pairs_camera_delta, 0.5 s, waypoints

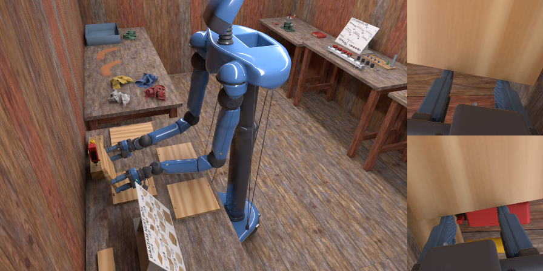R -549 115 1750, -92 36 -17, -19 -76 -62, 54. L -447 257 1542, -90 38 -21, 19 77 61, 54. Base. Camera 1300, 2 -80 -60

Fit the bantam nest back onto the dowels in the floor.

R: position x=+3 y=+8 z=-1 rotation rx=-0.7 ry=-2.3 rz=+3.7 | L: position x=-7 y=+5 z=+9 rotation rx=-0.4 ry=-0.5 rz=+4.9 | base forward=+0 left=+0 turn_left=+0.0
